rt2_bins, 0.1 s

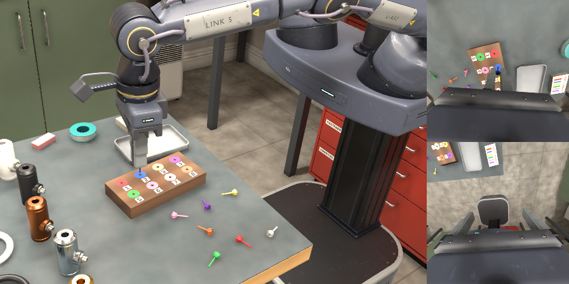R 433 -104 278, 0 0 -100, 0 -100 0, 110. L 683 96 65, 0 0 -100, -20 -98 0, 10. Camera 985 688 551, -51 -65 -56, -82 57 8

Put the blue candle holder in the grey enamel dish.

0 128 128 128 128 128 128 0 128 128 131 128 128 128 238
